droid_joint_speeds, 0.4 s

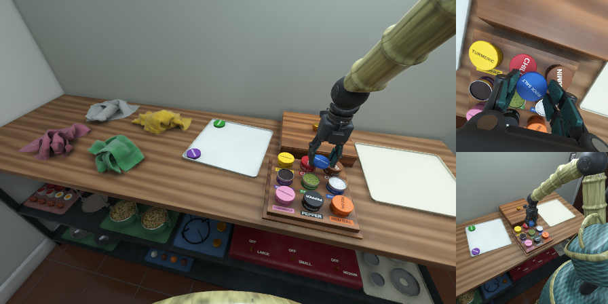R joints 155 9 -4 118 -10 -36 13, 636 -303 924, 0 0 -100, -21 -98 -1, 56. Torso joints 525. Base. Head 1 41. Camera 134 1 1381, 75 2 -66, 2 -100 0

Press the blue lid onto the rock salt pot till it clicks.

[0.15, 0.09, -0.20, 0.31, -0.11, 0.18, -0.09, 0.59, 0.001, 0.000, 0.000, 0.000, 0.00, 0.00]
